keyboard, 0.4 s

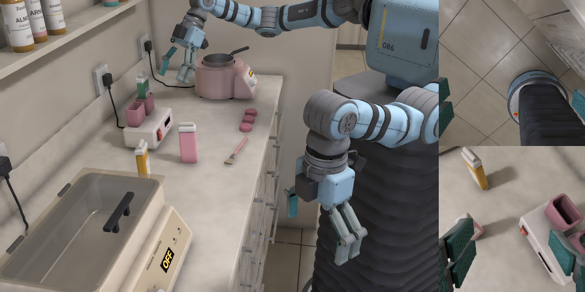R -150 440 1201, -40 81 -42, -73 0 69, 80. L 154 506 563, 0 100 0, -54 0 84, 120. Camera 681, -1 50 87, 100 3 0

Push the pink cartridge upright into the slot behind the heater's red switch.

R> d19 f20 s25 k1 q16 j1
